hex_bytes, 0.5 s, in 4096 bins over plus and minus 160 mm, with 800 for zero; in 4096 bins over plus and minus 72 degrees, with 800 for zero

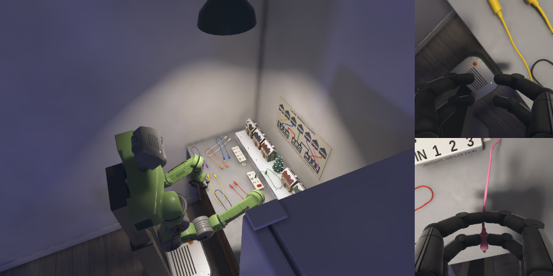R 183 1429 719, 8 100 1, 14 0 -99, 0, tips 18 -5 130, 18 6 130, -18 11 129, -18 -11 129. L -148 1481 1016, 0 100 0, 95 0 -33, 25, tips 19 21 131, 18 -21 131, -18 -21 131, -18 21 131. Base. Camera 1532, -5 71 70, 100 7 0

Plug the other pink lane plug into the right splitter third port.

C0F75E5FA7A1B468FEFF8800800800800800800800800800800800800800800800800800800CCB800800800800800800800800800800800800800800800
